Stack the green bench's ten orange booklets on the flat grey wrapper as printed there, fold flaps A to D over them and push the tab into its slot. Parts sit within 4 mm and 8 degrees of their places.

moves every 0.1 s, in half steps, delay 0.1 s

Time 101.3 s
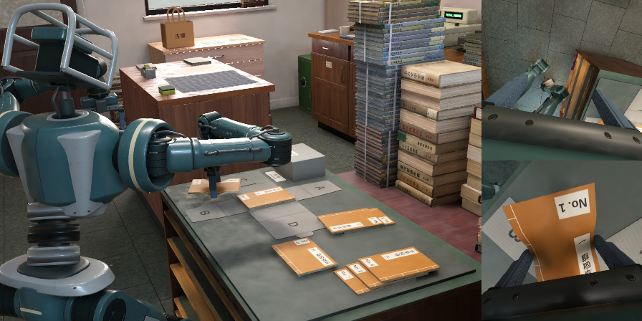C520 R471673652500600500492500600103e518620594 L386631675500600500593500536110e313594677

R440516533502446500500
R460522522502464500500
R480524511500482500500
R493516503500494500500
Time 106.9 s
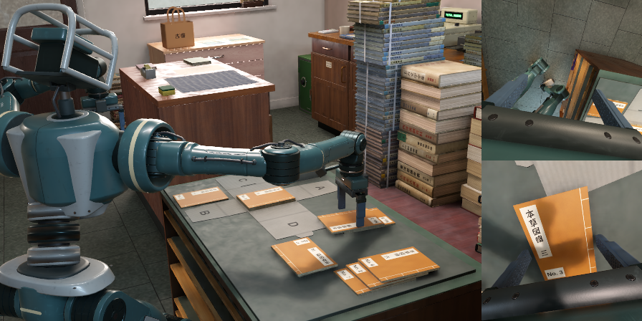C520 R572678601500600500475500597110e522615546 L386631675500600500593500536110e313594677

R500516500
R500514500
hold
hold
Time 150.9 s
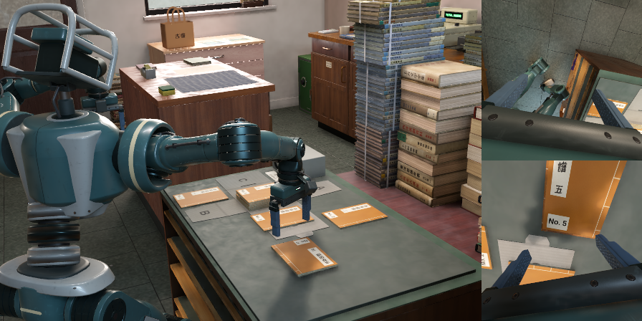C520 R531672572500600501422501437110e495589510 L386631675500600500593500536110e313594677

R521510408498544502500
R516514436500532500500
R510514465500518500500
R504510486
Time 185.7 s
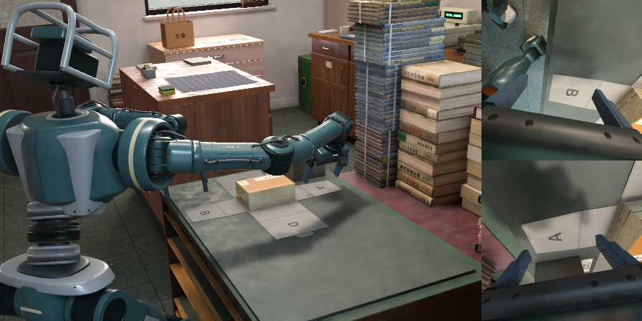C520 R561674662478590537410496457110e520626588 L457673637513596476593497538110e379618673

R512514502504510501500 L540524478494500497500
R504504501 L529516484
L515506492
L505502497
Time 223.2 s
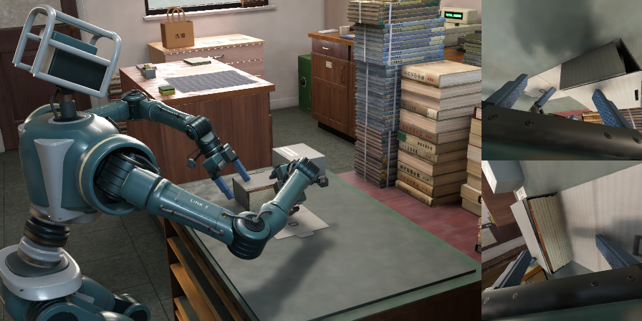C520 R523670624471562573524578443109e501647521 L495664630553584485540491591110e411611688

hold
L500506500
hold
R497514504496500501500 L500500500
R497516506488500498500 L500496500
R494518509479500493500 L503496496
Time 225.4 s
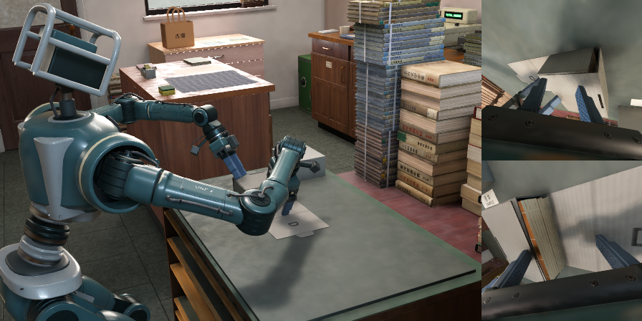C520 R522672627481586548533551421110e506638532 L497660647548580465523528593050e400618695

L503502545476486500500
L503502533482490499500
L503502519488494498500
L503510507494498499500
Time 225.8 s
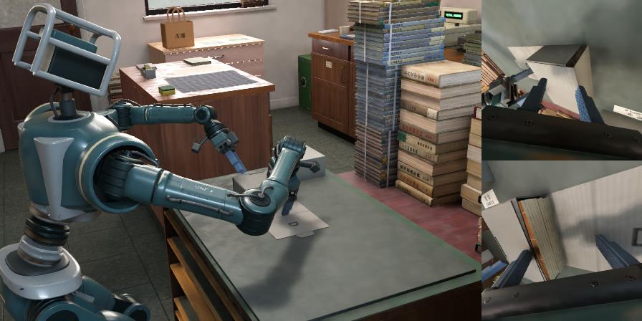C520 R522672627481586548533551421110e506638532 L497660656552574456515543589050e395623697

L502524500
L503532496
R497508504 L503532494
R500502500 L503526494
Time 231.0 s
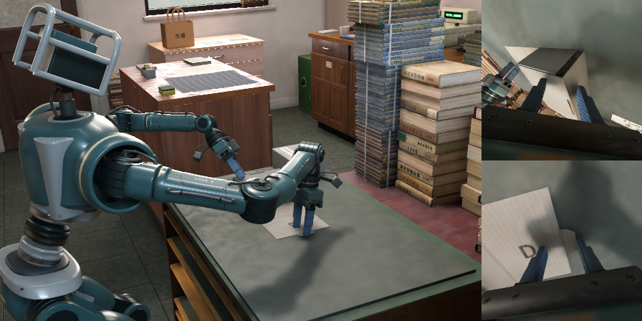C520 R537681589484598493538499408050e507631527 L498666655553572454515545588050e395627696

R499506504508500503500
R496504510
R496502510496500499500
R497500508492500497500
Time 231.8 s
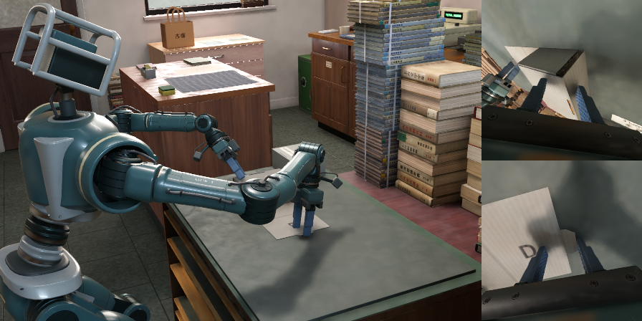C520 R536681589488598484538490408051e508630533 L498666655553572454515545588050e396627696

R493492517e504486525
R492490523504498503500e504484511 Le504494501
R489492529515498506500
R489500531521500509500
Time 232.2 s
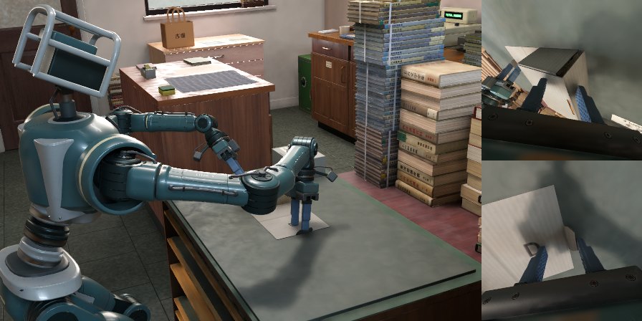C520 R535678593490597480538485409051e509627536 L498666655553572454515545588050e396626696

R490508527521500509500
R493514521519500509500
R494516513515500506500
R497514506512500504500
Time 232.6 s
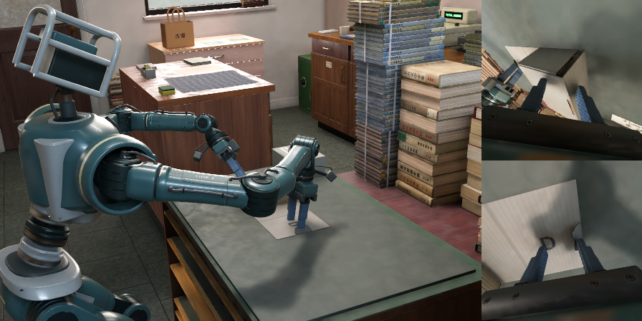C520 R533680598484598494538501408050e508630534 L498666655553572454515545588050e396626696

hold
R502504500502500502540
R502498500500500502540
R503492496498502500540
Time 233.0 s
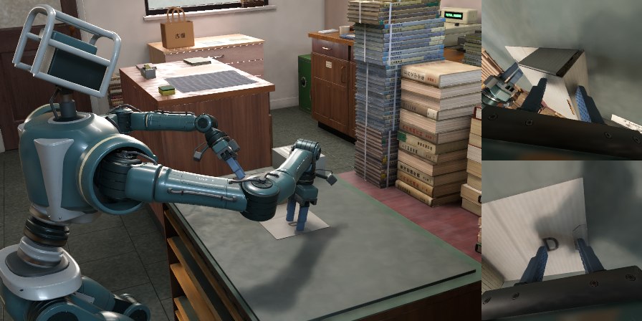C520 R533681598482598498538505408060e508630533 L498666655553572454515545588050e396626696

R502490498500502500540
R502492500500500500536
hold
hold
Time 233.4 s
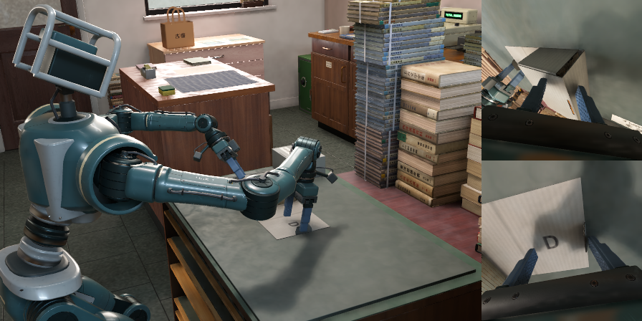C520 R533679598482598498538504408096e508629533 L498666655553572454515545588050e396626696

hold
hold
hold
hold
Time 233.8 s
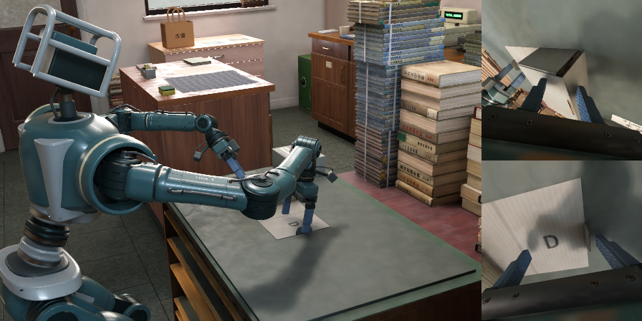C520 R533679598483598497538504408110e508629533 L498666655553572454515545588050e396626696

R509502506
R518504513498500502500
R531506521495500503500
R540508527
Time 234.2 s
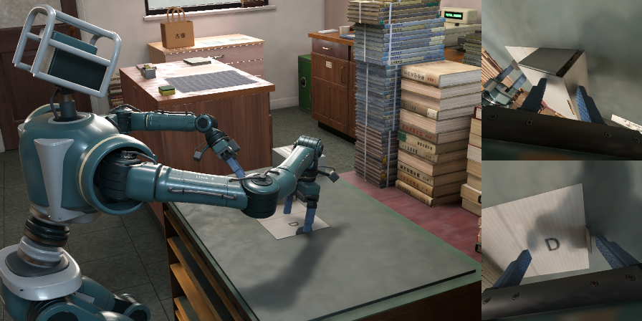C520 R535679600482598496538504408110e508629539 L498666655553572454515545588050e396626696

R537510524498500502500
R525510518498500502500
R515512510
R505512505
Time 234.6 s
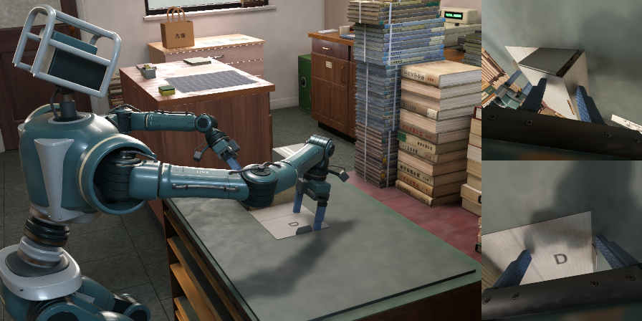C520 R542681604480598495538503407110e507628548 L498666655553572454515545588050e396626696

R499510504
R496504510
R496504510
hold
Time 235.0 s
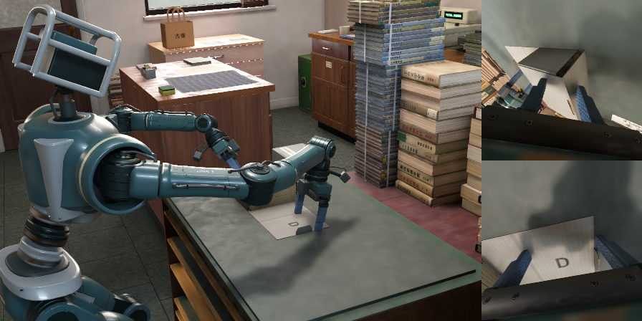C520 R542682605480598494538502407110e507628549 L498666655553572454515545588050e396626696

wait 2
R499502506
R499504506
hold
R499500506
R499490506
R499480506
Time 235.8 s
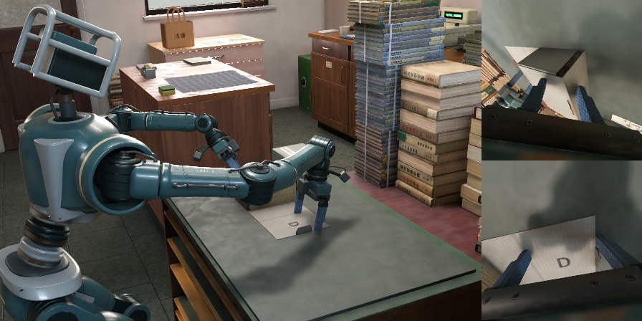C520 R542681605480598494538502407110e507628549 L498666655553572454515545588050e396626696

R497470508
R496462510
R494454513
R493450519506500503500
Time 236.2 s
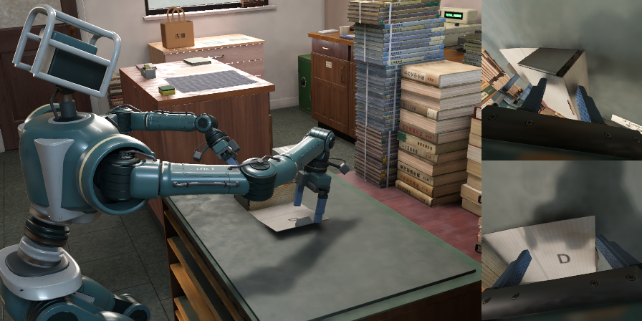C520 R542673606480598494538502407110e508624550 L498666655553572454515545588050e396626696

R490450523508500503500
R491462521508498503500
R494478515506498503500
R497498506
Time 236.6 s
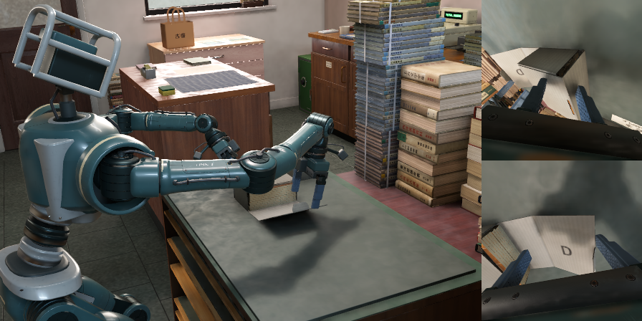C520 R541665609479598497538506408110e508621551 L498666655553572454515545588050e396626696

R503514496500500500500
R506532485496500499500
R509546479496500499500
R509556481496500499500
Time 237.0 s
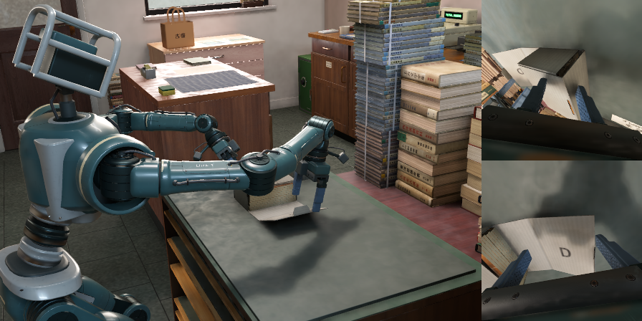C520 R542671606479598495538504408110e508623549 L498666655553572454515545588050e396626696

R506556487
R503544492
R503528496
R502514500
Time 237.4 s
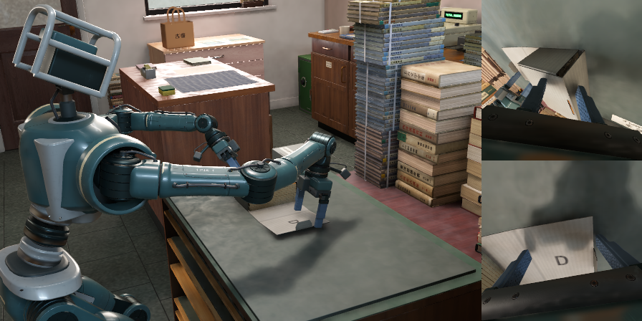C520 R542680604479598494538503407110e507627548 L498666655553572454515545588050e396626696

hold
hold
hold
R499500504
R499500506
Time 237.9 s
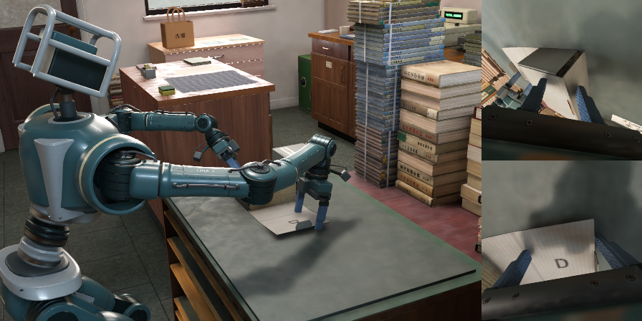C520 R542681605480598494538503407110e507627549 L498666655553572454515545588050e396626696

R499500508
R497500508
R497492506
R497480508
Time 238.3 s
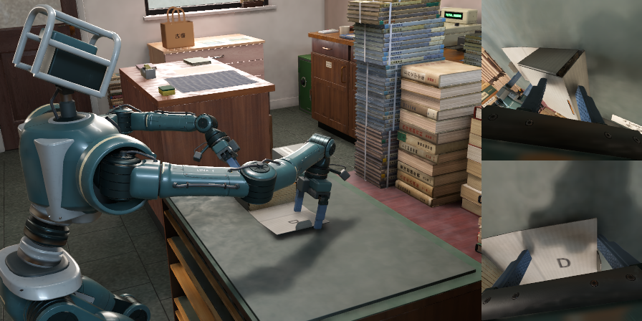C520 R542680605480598494538502407110e507627550 L498666655553572454515545588050e396626696

R496466512500500500500
R494456515
R490446523
R487440532498500500500
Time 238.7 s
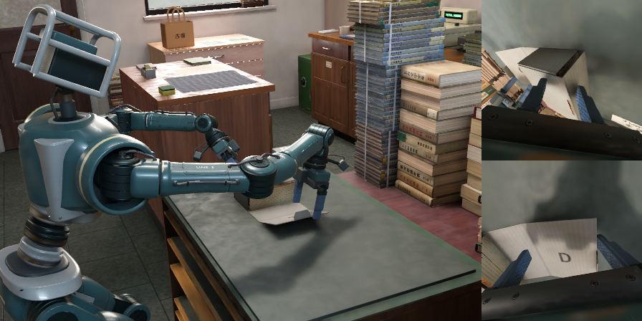C520 R541671608480598494538502407110e508623551 L498666655553572454515545588050e396626696

R483438544496500497500
R479440555494500497500
R474448565
R473460567502500500500
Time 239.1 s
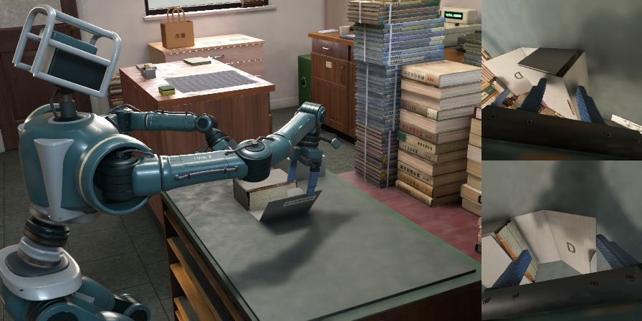C520 R536658619481598490538498407110e504615563 L498666655553572454515545588050e396626696

R473482555517500507500
R475504541534500513500
R482526525542500515500
R488538514539500512500
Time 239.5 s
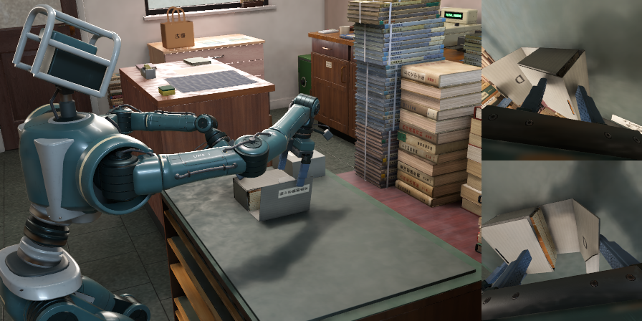C520 R531658628475596510537519409110e505619561 L498666655553572454515545588050e396626696

R491534507529502509500
R493520505519502505500
R494500509510500502500
R496482515506500501500
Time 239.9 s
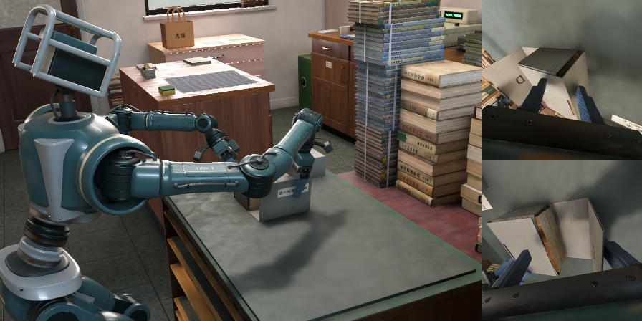C520 R530662629471593525536534413110e507625553 L498666655553572454515545588050e396626696

R489468531506500501500
R483460542506502499500
R479462555506502499500
R477472559504500499500
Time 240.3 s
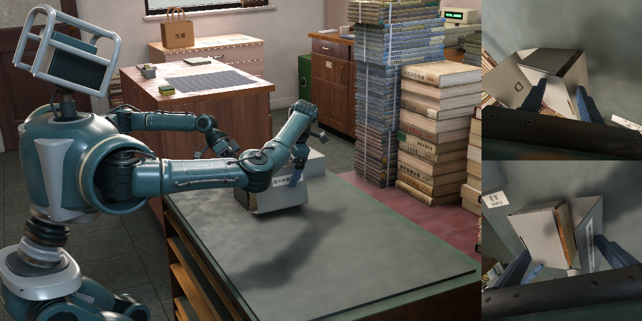C520 R526654637472591529535538414110e506621558 L498666655553572454515545588050e396626696

R482482552
R488492535502500498500
R495498517
hold
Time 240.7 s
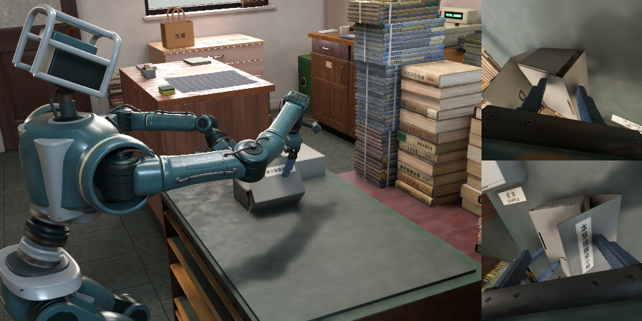C520 R523651645473591530535539415110e504619565 L498666655553572454515545588050e396626696

hold
R500502500
hold
R500502502 L500514500
R496502512 L500506502504502503500
R490502523498502500500 L500498502504508503500
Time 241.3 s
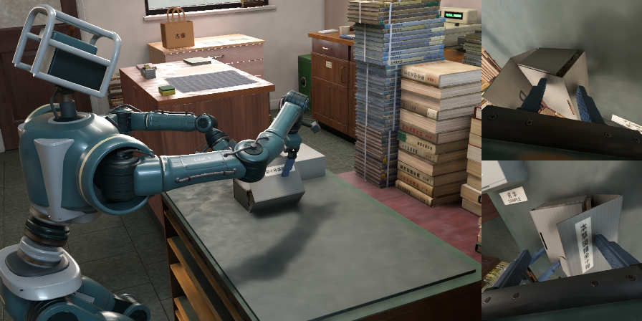C520 R523651646473591530535539415110e503619565 L498666655552572454515545588050e396626696

R484506540494502497500 L493496503504526503500
R480510551495500495500 L484496501504544503500
R484510540497500495500 L478500501506554499500
R493506519 L476504500509556491500
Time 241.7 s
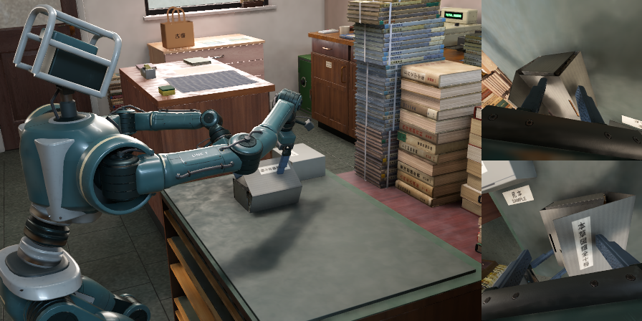C520 R519653655475593527536535413110e499617574 L495665655538574444538543582050e400627694

R498504510498502500500 L476506500512552486500
R496506510 L480506501515548482500
R496506512 L486506502523540483500e506486499
R496506510500500500500 L490506502531532485500
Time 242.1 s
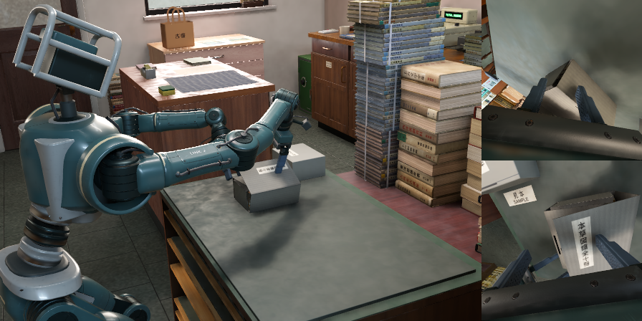C520 R519654657476593526535534413110e497616577 L491667656526578442568528568050e402627693

R496504510498500498500 L491506503533528483500
R496504510 L490508502533528483500
R497504508 L490508502540526488500
R497504506500500500500 L488506502547522495500
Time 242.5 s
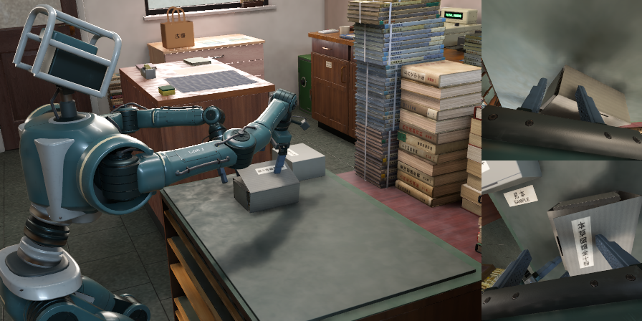C520 R518654659477594525536532412110e496616579 L489668656525588460583502556050e401623694

R497504506 L488504502553520496500
R497504506 L488504502554520494500
R497504506498500500500 L490504502542516492500
R499504506 L494502501527512494500
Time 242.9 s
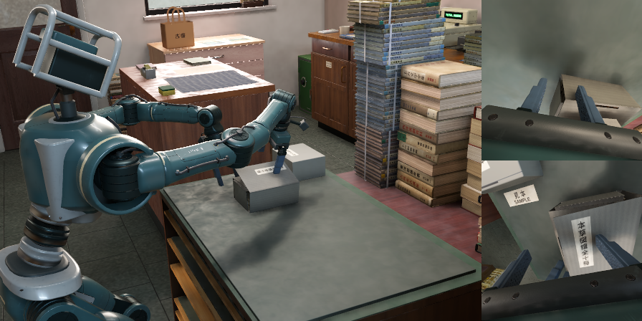C520 R517655660477594524536532412110e495615581 L486669657525596491589481541050e404616693

R497504506 L496502501512506498500e502486500
R499504504
R500504502500500500500 L500500500500500500500
hold
